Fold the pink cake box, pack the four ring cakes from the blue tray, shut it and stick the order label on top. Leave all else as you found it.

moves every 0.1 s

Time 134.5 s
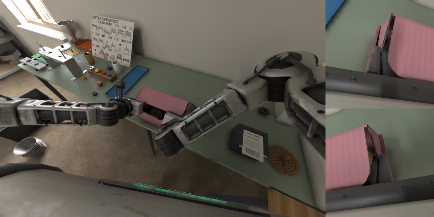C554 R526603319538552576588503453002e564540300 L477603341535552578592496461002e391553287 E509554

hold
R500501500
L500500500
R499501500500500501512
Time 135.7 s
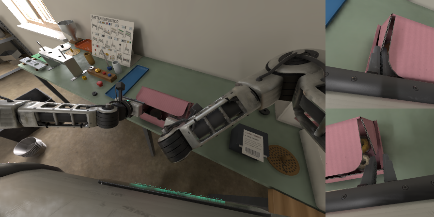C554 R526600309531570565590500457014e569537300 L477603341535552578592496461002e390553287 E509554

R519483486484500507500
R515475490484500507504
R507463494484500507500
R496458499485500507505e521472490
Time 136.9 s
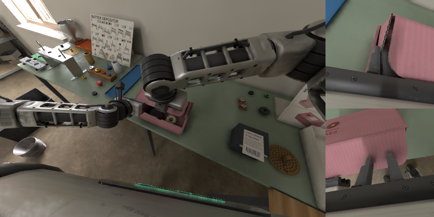C554 R508586317518592536590499457028e570525300 L477603341535552578592496461002e390553287 E509554

R496512505
hold
hold
L496499493497501502500
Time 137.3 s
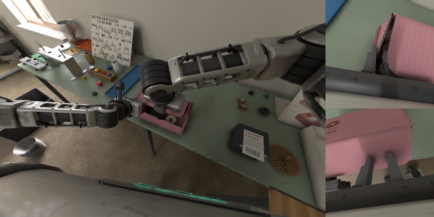C554 R507588317517591537591500458028e569527300 L477603341535552578592496461014e390553287 E509554

L489496481491503507500
L478493483486504510500
L468492500484502510500e483465490
L469491519483501509503e491467498
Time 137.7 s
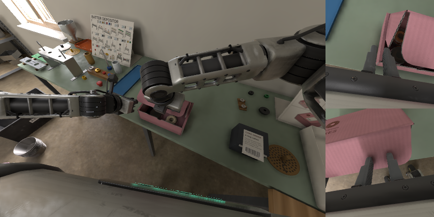C554 R507588317517591537591500458028e569528300 L467600338529571564591500458014e385544283 E509554

L479490531483500508500
L494490537482500508503
L508491541482500508500
L517491542482500508505
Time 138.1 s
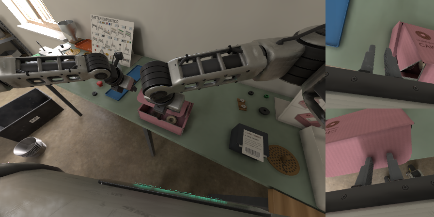C554 R507588317517591537591500458028e569527300 L466596354520588543591500457025e391536293 E509554

L521491539482500509500
L528492529482500509515
L539495515483500508500
L542498503486499507509e555493528
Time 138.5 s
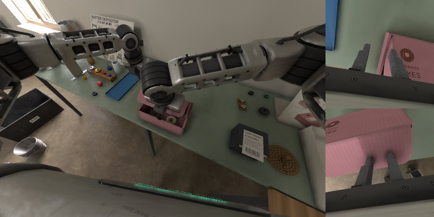C554 R507588317517591537591500458028e569527300 L480594364509598519590500457048e413534311 E509554

L535500495490499505500
L528501492493500503510
L527501492493500503500
L532503490493500503512
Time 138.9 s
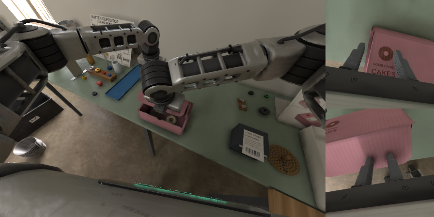C554 R507588317517591537591500458028e569527300 L493593361503600507591500458070e430532317 E509554

L541506485493500504500
L543510481494500503504
L541514478
L532519481e523509499
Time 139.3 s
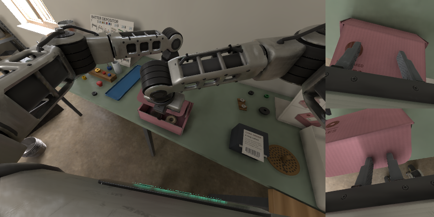C554 R507588317517591537591500458028e569527300 L510599353500600500590500457075e446536319 E509554

L521523487500500500500e516509498
L510519494
L504510497
L501502500
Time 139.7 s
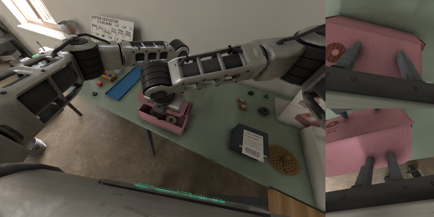C554 R507588317517591537591500458028e569527300 L514605350500600500591500458075e451539318 E509554

hold
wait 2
R499502501501500500500 L499500500
R499504502503501499500 L498500501
R499508503506500497500
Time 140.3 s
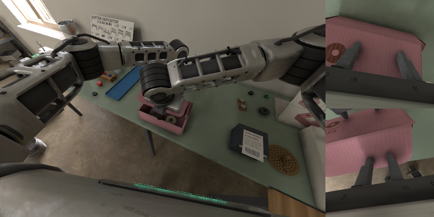C554 R507589318518591538590500457028e568528301 L514605351500600500590500457075e451539318 E509554

R500511503509500496500 L499501500
R501512503512500495500 L499502499
R502512504514500493500
R502512505514500493500 L499502499
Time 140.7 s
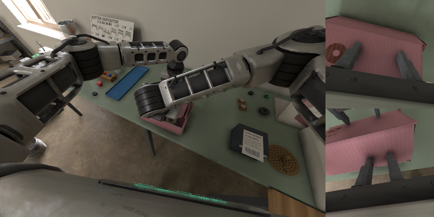C554 R507594319525581553590500457028e562529301 L514605351500600500590500457075e450539318 E509554

R502512505514500493500 L499503498
R502512504513500494500 L499503498
R501512503511500495500 L499504498
R500513501509500496500e483507499 L499505497
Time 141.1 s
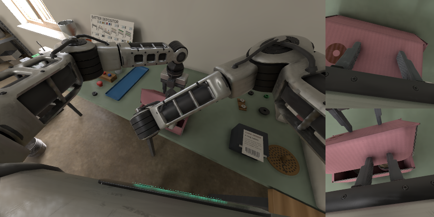C554 R508599320532567567590500457028e554533301 L514606350500600500590500457075e450539318 E509554

R499515499507500497500 L499506497
R499516498 L498508496
R499517497 L498509496
R499516497500500500500 L498510496
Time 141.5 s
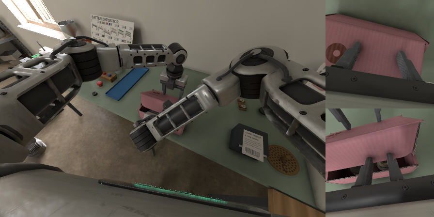C554 R507605319534561571590500457028e549537301 L513607349500600500590500457075e449540318 E509554

R499515497 L498509497
R499513498 L499508498
R499510498 L499508498
R499504498 L499509498
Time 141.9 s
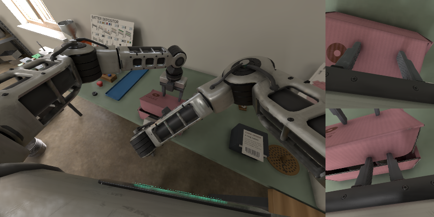C554 R507611318534561571590500457028e547542300 L513609348500600500590500457075e449541318 E509554

R499499497499500500500 L499510498
R497493492494500503500e505493502 L499510499
R496486487489500505500e511489503 L500510499
R503479485485500507500e524484504 L500510499
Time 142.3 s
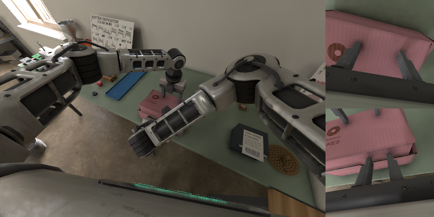C554 R505608314531568566590500457028e549539300 L512611347500600500591500458075e448542318 E509554

R509475486485500507500 L500509500
R508482492490500505500 L500509500
R503493497 L500508500
L500507501
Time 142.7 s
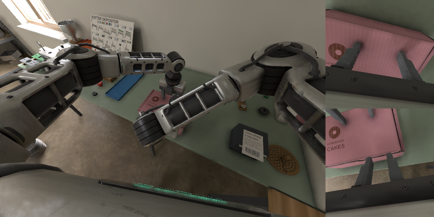C554 R508601310526579556590500457028e558535301 L512614347500600500591500457075e448544317 E509554

L500506501
L500506501
hold
hold
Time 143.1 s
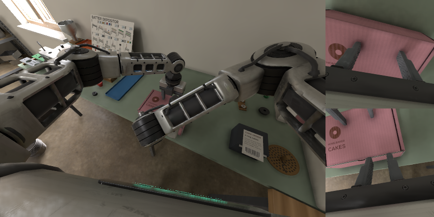C554 R508601310526579556590500457028e558535301 L512614347500600500591500457075e448544318 E509554

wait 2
R500501502
hold
R501501501
hold
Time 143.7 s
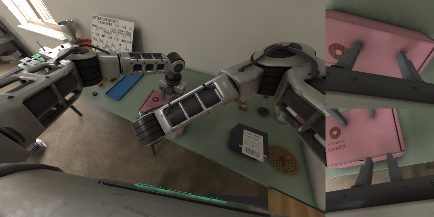C554 R508601310526579556590500457028e558535301 L512614347500600500591500457075e448544318 E509554

hold
R500501501 L500493500
L500481500
L501472501
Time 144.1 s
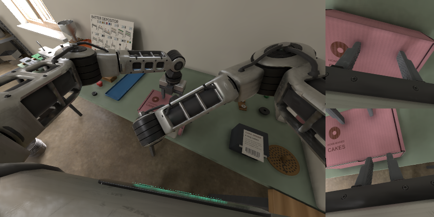C554 R508601310526579556590500457028e558535301 L512611347500600500590500457075e448542317 E509554

L500472501e498483503
L500482500
hold
L500500500
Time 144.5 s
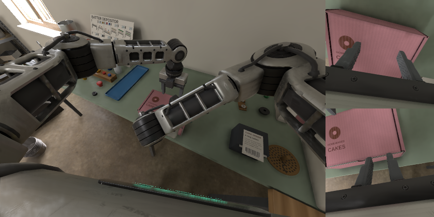C554 R508601310526579556590500457028e558535301 L512603347500600500591500458075e447538318 E509554

hold
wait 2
B499500496
B494500484
B487500468
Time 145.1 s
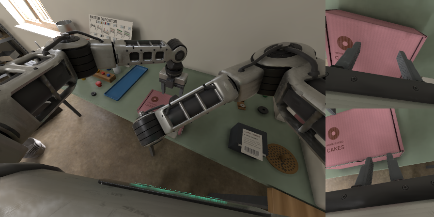C554 R508601310526579556590500457028e559535301 L512603347500600500591500457075e447538318 E509554

L501499499 B480501453
R501499498 L502499499 B475501441
B472502434
R501500500 B471502432
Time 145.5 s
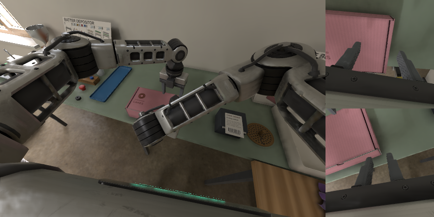C554 R508601310526579556590500457028e558535301 L513603347500600500590500457075e447538318 E509554

B472502434
B476501441
B481501452
B486501467
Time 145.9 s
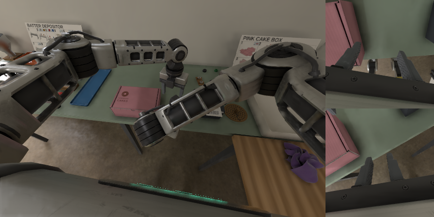C554 R508601310526579556590500457028e558535301 L512603347500600500591500458075e447538319 E509554

R499500501 B493500483
L498500500
R499501501
hold
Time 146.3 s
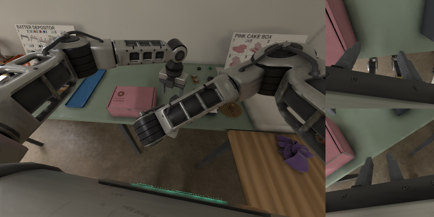C554 R508601310526579556590500457028e558535301 L512603347500600500591500458075e447538318 E509554

hold
hold
R500500500
hold
hold
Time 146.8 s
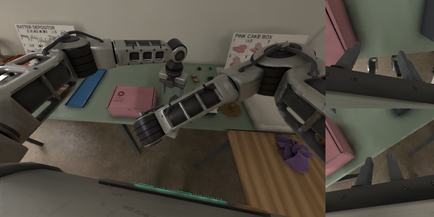C554 R508601310526579556590500457028e558535301 L512603347500600500591500458075e447538318 E509554

R508500502500494496503 L490500503500505500496
R516500504501488491505 L479500506500509500490
R519500505501485489500 L474500508500511500500
R518500504501485490500 L474500508500511500495
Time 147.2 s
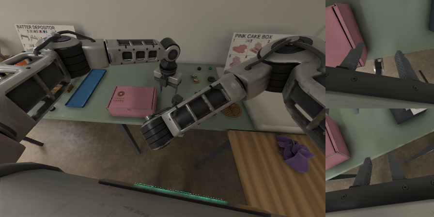C554 R513601311526575560595491470033e561532301 L505603349500600500585500448065e441538318 E509554

R518500504501485490500 L475500507500512500500
R519500505501485489503 L475500507500512500495
R518500505501485489500e508484499 L475500508500511500500
R518500504501485490500e506483498 L475500508500511500494
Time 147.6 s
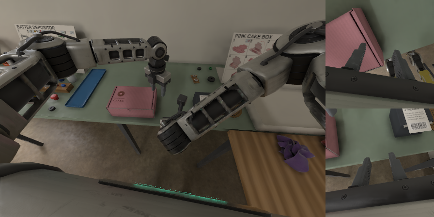C554 R521601313523571567597476492036e566526301 L494603352500600500575500434055e432537317 E509554

R518500504502485490500 L475500507500511500500
R518500505502485490504 L474500507500511501495
R518500505501486490500 L475500508500511501500
R518500504501486489500 L475500508500511500494e485495496
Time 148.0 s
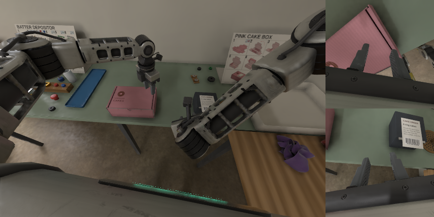C554 R529601315517566573592462513040e570520300 L483603356500600500563500422044e425537315 E509554

R518500504501485489500e513490496 L475500507500511500500
R517500504501485490503e521495495 L475499507500511500495
R518501504501485490500e524500493 L475500507500511500500
R518500504501485489500e524499492 L474500508500511500494
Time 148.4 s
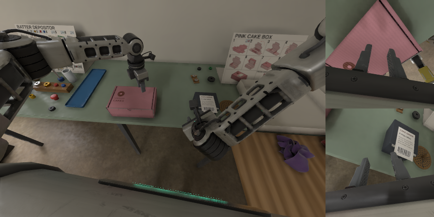C554 R536601317510563577579448531043e577517298 L473603359500600500549500413033e418535313 E509554

R517500504501485489500e525498491 L474500508500511500500
R517500504501485490504e529500488 L475499508500511500495
R517501503501485490500e539507483 L475500508500511500500
R517501503501486490500e546513477 L475500507500512501495
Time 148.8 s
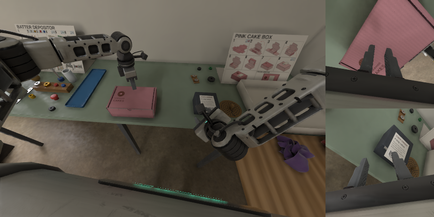C554 R544601318502560580561436547047e591517292 L462603362501600500534500406022e413535311 E509554

R518501503502486490500e547514472 L475500507500512501500
R518501504502485490503e544511468 L475500508500511500494
R518501503501485489500e540507466 L475500508500511500500
R517500503501485489500e536506464 L475500507500511500497
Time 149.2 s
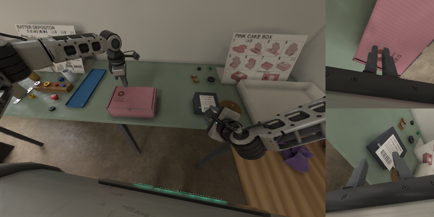C554 R551602320494559580539427556050e609522279 L451603365500600500517500401011e409535308 E509554

R517500503502485490500e530506464 L475500507500511500500
R517501503502485490503e527504464 L475500508500511500495
R517501503501485490500e523503464 L474500508500511500500
R516501503501486490500e518501469 L476500507500510500500
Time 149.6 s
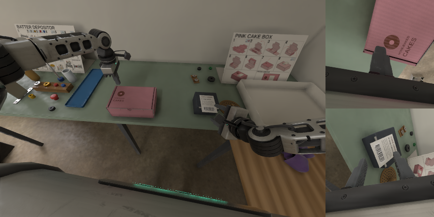C554 R559602321485559579515422561053e621524264 L440603369500600500501500400000e406534307 E509554

R510500502501491494500e510500481 L485500504500506500500
R504500501e504500492
hold
R500500500500500500500
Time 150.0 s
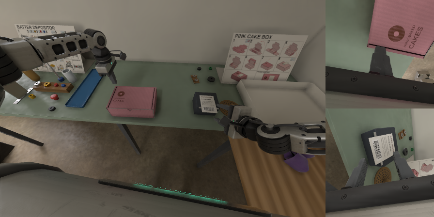C554 R561602321482559578505421561053e624524258 L436603370501600500495500400000e405535306 E509554

R499502502
R499514511e496512509 L500500500
R498525521499500499500e493523513 Le500502500
R496528526e492528514
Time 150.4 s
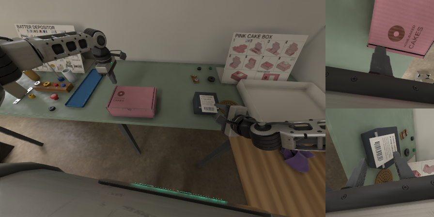C554 R561608326482560578505421562053e622529262 L436603370500600500495500400000e405535306 E509554

R495523525e492525512
R497514515e496517505
R499504506e500508499
hold
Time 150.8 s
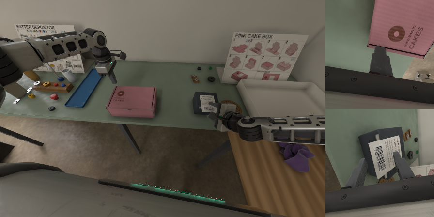C554 R560614333482560578504422562053e620536265 L436602370500600500495500400000e405535306 E509554

hold
hold
R500500500500500500486
hold
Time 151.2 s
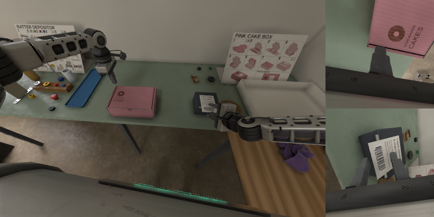C554 R560614333482560578504421562039e620536264 L436602370500600500495500400000e405535306 E509554

R500501501e501505497
Re501505497
R500500500500500500460
hold
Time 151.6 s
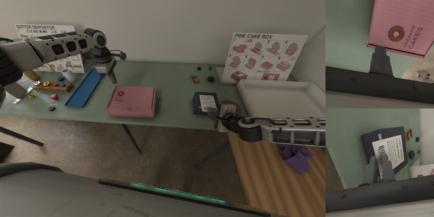C554 R559614333482560578504422562004e620538264 L436602370500600500495500400000e405535306 E509554

hold
Re500504499
hold
hold
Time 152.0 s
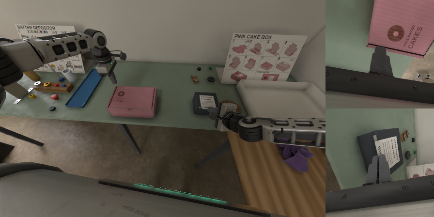C553 R560612333483559579504420560001e621538263 L436603370500600500495500400000e405535307 E509554

hold
R500492497e505497492
R500476492e509488486
R499465486e510482483
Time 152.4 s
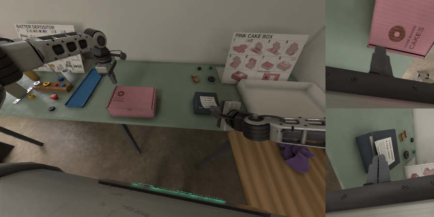C554 R559605331482560578505421561000e623536259 L436603370500600500495500400000e405535306 E509554

R497461488e509480485
R492464492e505481493
R483468496
R468477503
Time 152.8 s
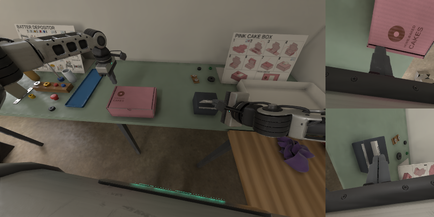C554 R554591328482560578504421562000e625529256 L436603370500600500495500400000e405535306 E509554

R453487511500499500500
R447493515
R446493515e459498553
R446493513
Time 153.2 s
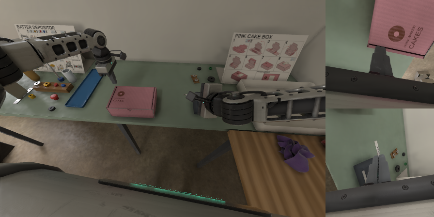C554 R532587334482560578504421562000e611528278 L436603370500600500495500400000e405535306 E509554

R446493514
R447495514
R447496514500499501500e452501529
R446500514
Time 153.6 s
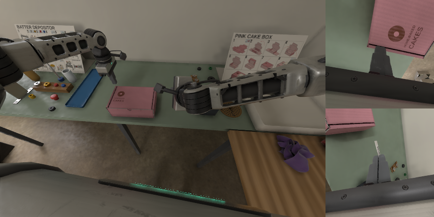C554 R509585340481560578504422562000e590529293 L436603370500600500495500400000e405535306 E509554

R446502514
R447505513
R447505514500499500500e450509511
R447506514e449508507
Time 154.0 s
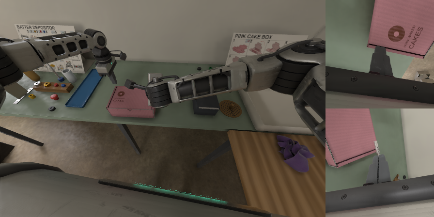C554 R486587346481560577504422562000e568533300 L436603370500600500495500400000e405535306 E509554

R447507514e448508503
R447507514501499500500e448509499
R451506513
R469503508
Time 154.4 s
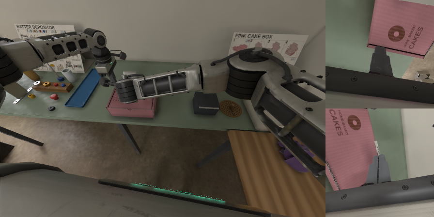C554 R464590351480560577503422562000e546537300 L436602370500600500495500400000e405535306 E509554

R490501503
hold
hold
R501514499 L517502499500501500500
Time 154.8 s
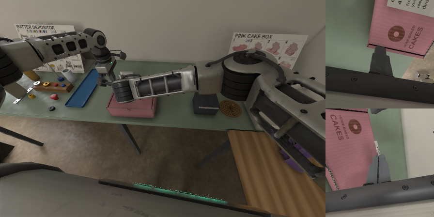C554 R463590352480560578503421562000e543537300 L437602370500600500495500400000e405535306 E509554

R502527496 L534504497e514499509
R502530491 L542504497
R500526487 L540504497501500501500
R498524487 L538507496
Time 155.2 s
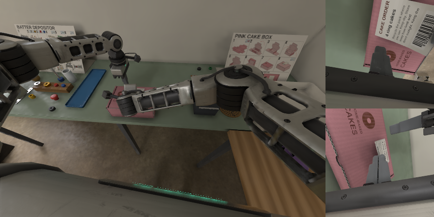C554 R464603348480560578503421562000e542545298 L454605368499600500494500400000e412536310 E509554

R499522490 L535510496
R500517493 L529515497
R500513496 L521520496
R500507498 L511520497
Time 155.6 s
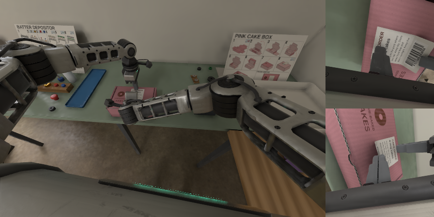C554 R463610345480560578503421561000e541550297 L465612367499600500494500400000e419540313 E509554

L504515499
L500509500
hold
hold
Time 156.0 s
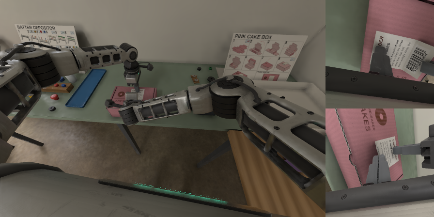C554 R464610345480559578503421561000e541550297 L465614367500600501494501400000e420542313 E509554

R500500499499500500514
R500499498
R500498491
R499498483
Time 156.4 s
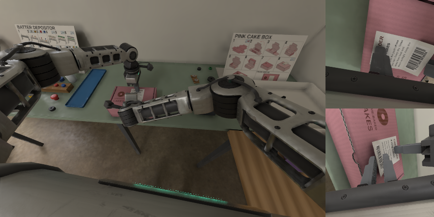C554 R463609343480560577503421562014e541550297 L465614367500600501494501400000e420541313 E509554

R498502472e501510497
R498508466500500500486e502521493
R499519473e499524491
R499528486e498526488
